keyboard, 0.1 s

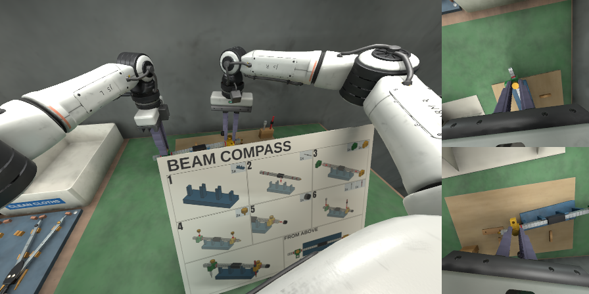R 34 359 462, 0 100 0, -100 0 10, 19. L -196 358 389, 0 100 0, -11 0 99, 18. Base. Head -25 42. Camera 463, 0 67 75, 100 0 0

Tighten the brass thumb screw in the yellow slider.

R> e6 x18 L> e6 x18
